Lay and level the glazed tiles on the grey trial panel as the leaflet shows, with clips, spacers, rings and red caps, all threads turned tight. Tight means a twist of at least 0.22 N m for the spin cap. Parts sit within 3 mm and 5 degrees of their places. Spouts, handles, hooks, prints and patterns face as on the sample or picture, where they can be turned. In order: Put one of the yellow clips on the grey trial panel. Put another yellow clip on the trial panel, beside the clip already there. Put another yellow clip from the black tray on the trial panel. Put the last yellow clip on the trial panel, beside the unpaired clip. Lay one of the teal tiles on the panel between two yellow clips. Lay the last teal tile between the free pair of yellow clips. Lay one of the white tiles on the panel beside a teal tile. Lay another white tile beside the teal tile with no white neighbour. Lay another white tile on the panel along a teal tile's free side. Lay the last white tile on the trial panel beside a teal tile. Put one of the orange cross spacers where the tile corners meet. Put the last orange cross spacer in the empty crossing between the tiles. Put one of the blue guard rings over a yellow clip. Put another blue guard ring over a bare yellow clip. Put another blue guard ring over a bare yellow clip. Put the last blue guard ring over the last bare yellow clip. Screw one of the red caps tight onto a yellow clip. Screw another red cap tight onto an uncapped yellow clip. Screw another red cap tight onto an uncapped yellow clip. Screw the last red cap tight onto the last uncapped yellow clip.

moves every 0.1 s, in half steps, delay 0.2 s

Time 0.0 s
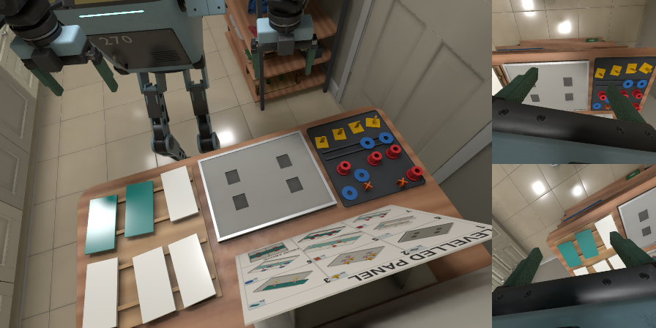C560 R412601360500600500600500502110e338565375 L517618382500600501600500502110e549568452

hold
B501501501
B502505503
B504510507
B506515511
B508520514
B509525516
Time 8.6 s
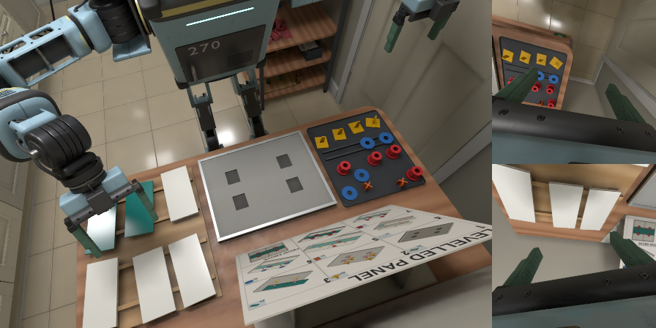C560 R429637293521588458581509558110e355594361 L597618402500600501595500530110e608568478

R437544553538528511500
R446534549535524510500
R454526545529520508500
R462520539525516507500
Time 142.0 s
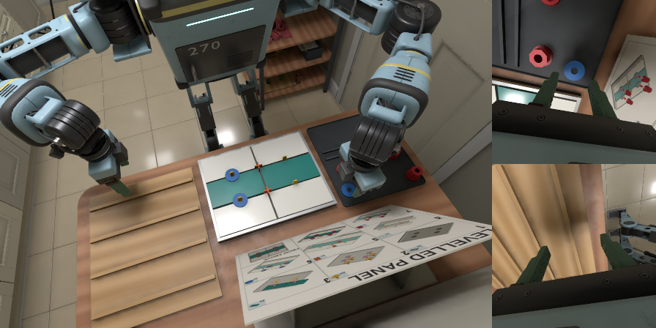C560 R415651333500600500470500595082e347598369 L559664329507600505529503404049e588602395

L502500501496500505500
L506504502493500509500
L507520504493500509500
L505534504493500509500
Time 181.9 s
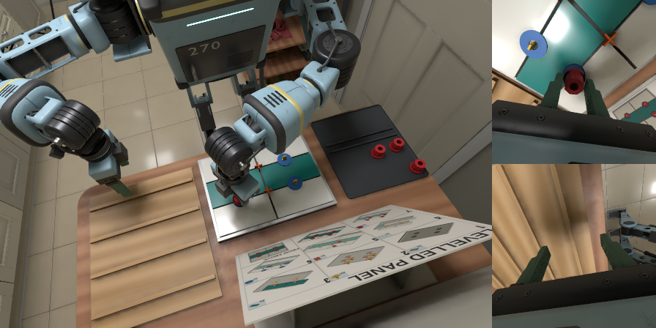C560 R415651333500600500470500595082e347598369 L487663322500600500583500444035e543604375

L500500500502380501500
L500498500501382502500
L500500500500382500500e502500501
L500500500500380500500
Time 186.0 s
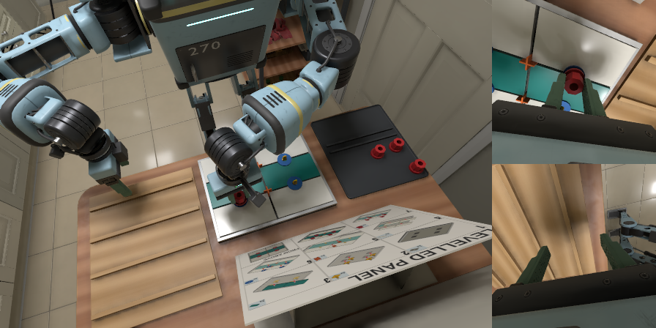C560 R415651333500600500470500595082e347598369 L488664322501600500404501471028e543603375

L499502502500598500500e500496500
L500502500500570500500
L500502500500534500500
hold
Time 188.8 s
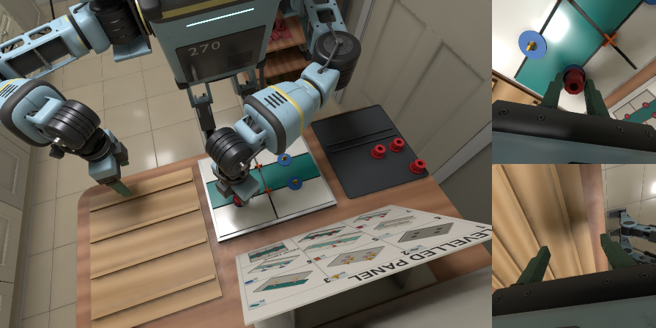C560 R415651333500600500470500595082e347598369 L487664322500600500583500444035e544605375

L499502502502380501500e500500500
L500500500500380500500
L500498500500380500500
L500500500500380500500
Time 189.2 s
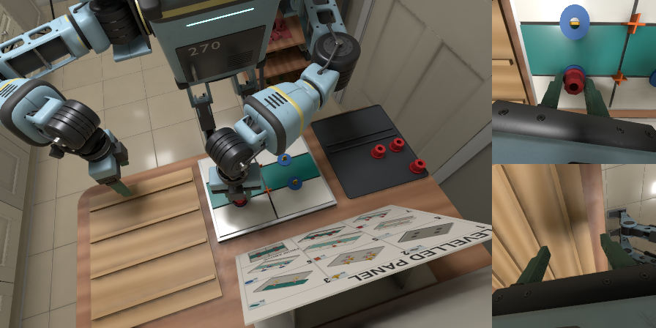C560 R415651333500600500470500595082e347598369 L487664322500600500596500529035e543605375

L500502500500380500500e500500500
L500500500502382501500
L500498500499396502500
L500500500500414500500
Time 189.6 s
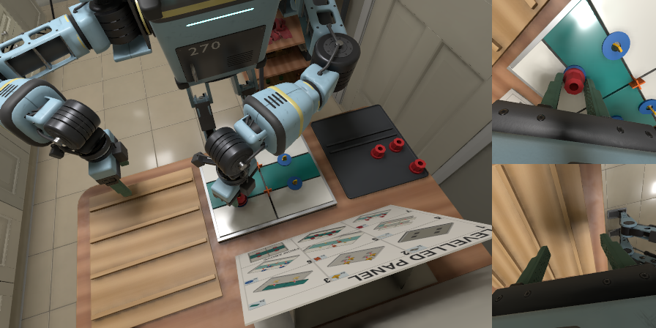C560 R415651333500600500470500595082e347598369 L487664322500600500539500592035e543605375

L500500500500450500500
L500500500500482500500
hold
hold
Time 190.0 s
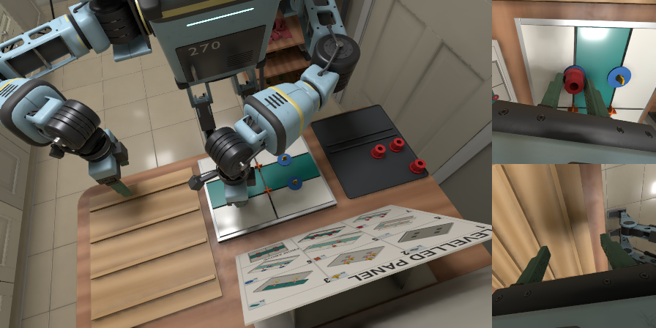C560 R415651333500600500470500595082e347598369 L487664322500600500488500599035e543607375

hold
hold
L500500500500500500465
hold
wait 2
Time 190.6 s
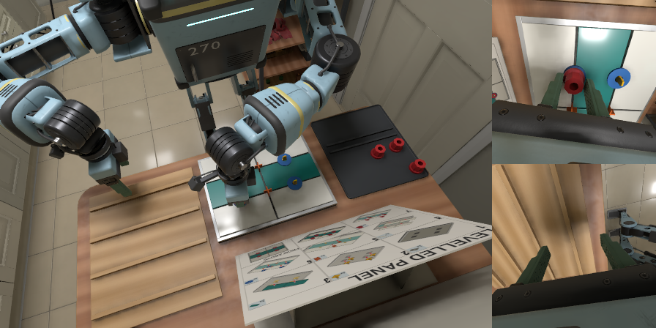C560 R415651333500600500470500595082e347598369 L487664322500600500488500599028e543607375

L500502500500518500500
L500502500500552500500e500492500
L500502500500584500500
L500502500500606500500
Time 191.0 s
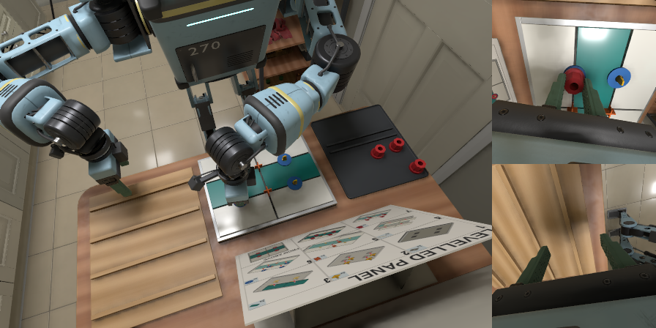C560 R415651333500600500470500595082e347598369 L487664322500600500498500600028e543606375

L500502500500616500500
L500502500498618499500e501494498
L500502500498620499500
L500502500498620499500
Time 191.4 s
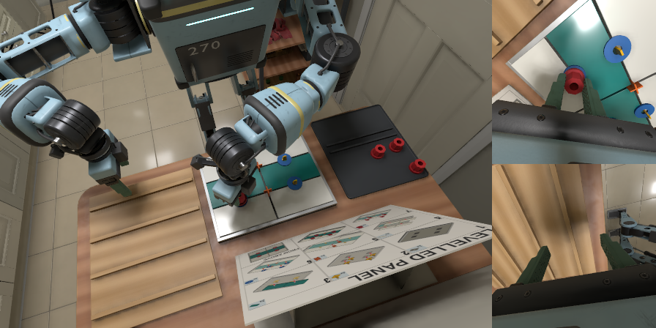C560 R415651333500600500470500595082e347598369 L488664322500600500569500572028e543605375

L500502500500620500500e498496499
L500502500500620500500
L500502500498620499500
L500502500498620499500e499496498
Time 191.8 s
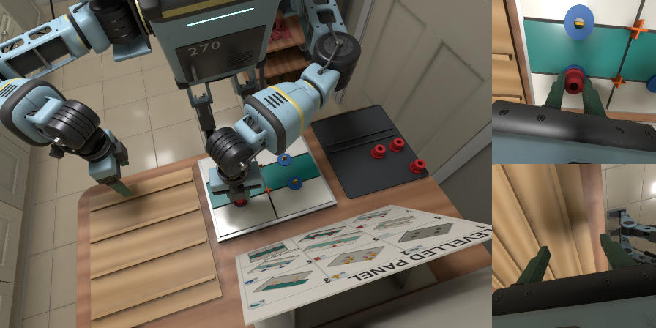C560 R415651333500600500470500595082e347598369 L488664322500600501600500492028e543605375

L500502500500620500500
L500502500500620500500
L500502500498620499500e500498500
L500502500498620499500
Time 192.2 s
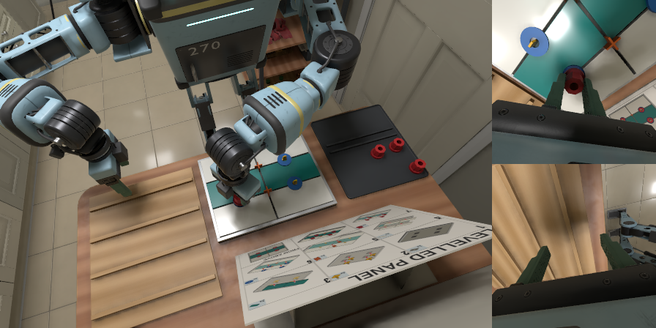C560 R415651333500600500470500595082e347598369 L488664322500600501557500418028e543604375

L500502500500620500500
L500502500500620500500e500498500
L500502500500620500500
L500502500500620500500
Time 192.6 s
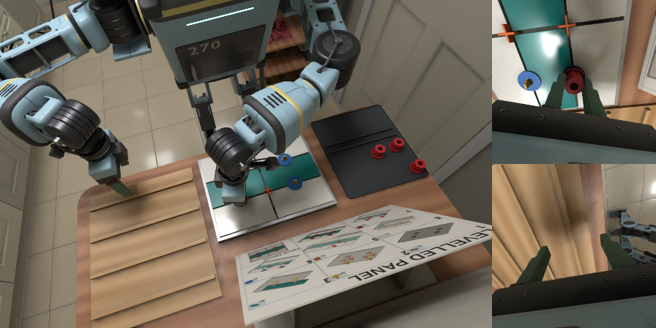C560 R415651333500600500470500595082e347598369 L488664322500600500473500404028e543604375

L500502500500620500500e502498501
L500502500500620500500
L500502500500620500500
L500502500500620500500e502498501
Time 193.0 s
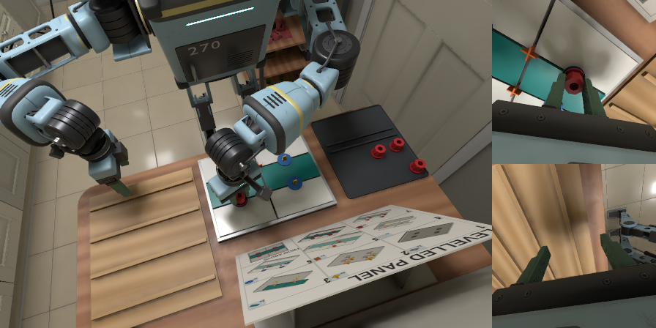C560 R415651333500600500470500595082e347598369 L488664322500600500413501450028e543604375

L500502500500614500500
L500502500500598500500
L500502500500570500500
L500502500499534502500
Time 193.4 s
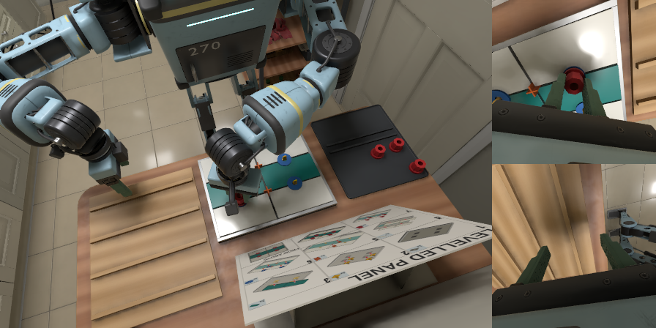C560 R415651333500600500470500595082e347598369 L488665322501600500409500542028e543604375

hold
L500502500500500500500
hold
L500502500500500500510
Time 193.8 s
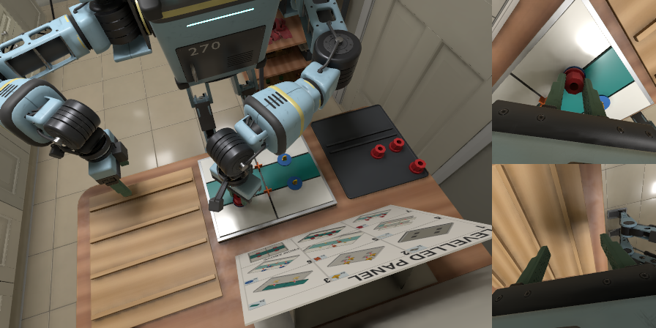C560 R415651333500600500470500595082e347598369 L488665322500600500421500562028e544604375

L500502500500500500507
hold
hold
hold
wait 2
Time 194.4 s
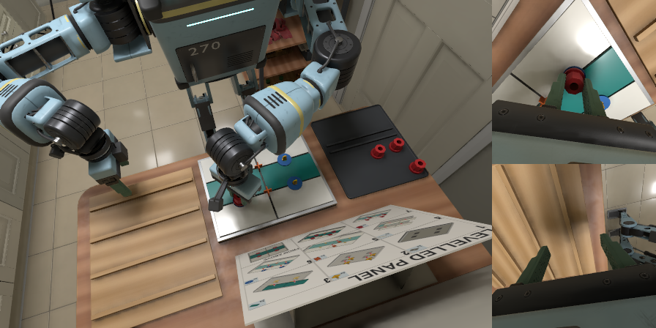C560 R415651333500600500470500595082e347598369 L488665322500600500422500562028e543604375

hold
L500498500500482500500
L500500500500452500500e498494499
L500500500500422500500
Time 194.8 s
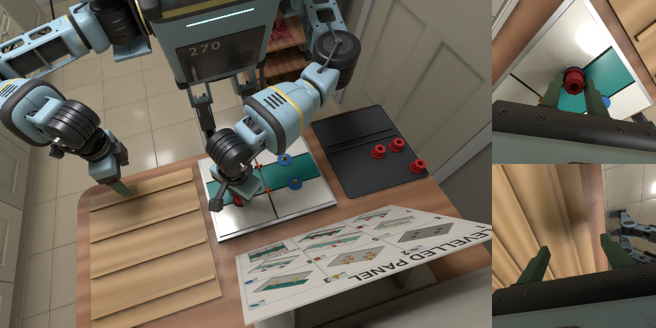C560 R415651333500600500470500595082e347598369 L488665322500600500421500561035e543604375

L500500500502402501500
L500500500502392501500e498500499
L500500500500388500500
L498498499500388500500
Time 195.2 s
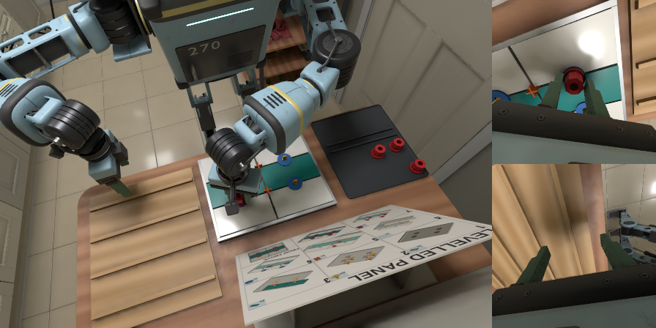C560 R415651333500600500470500595082e347598369 L488665322500600501400500505035e543604375

L500500500502388501500e500500500
L500500500500388500500
L500500500500388500500
L500500500500388500500e501500502
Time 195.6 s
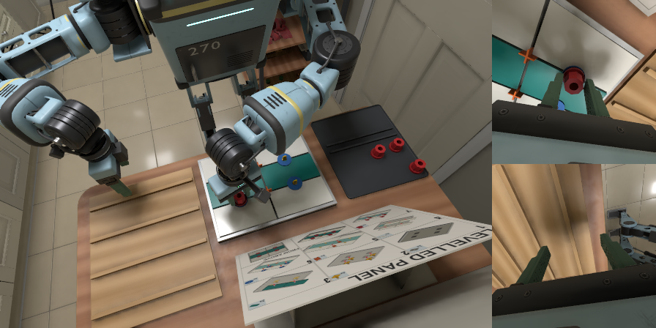C560 R415651333500600500470500595082e347598369 L488665322500600500429500430035e543604375

L500502500502388501500
L500500500502388501500
L500502500502388501500e500500500
L500498500500388500500
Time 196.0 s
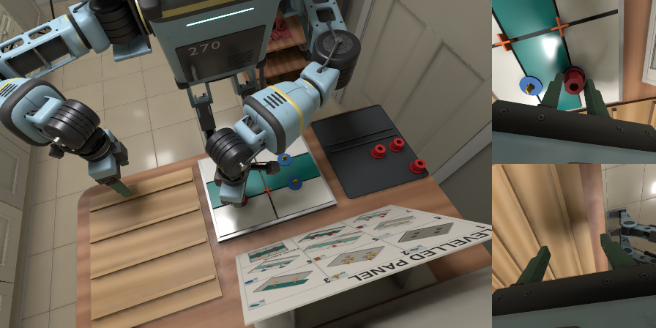C560 R415651333500600500470500595082e347598369 L487665322500600500504500400035e543605375

L500498500500388500500
L500500500500388500500
L500500500502390501500e500500500
L500500500502390501500
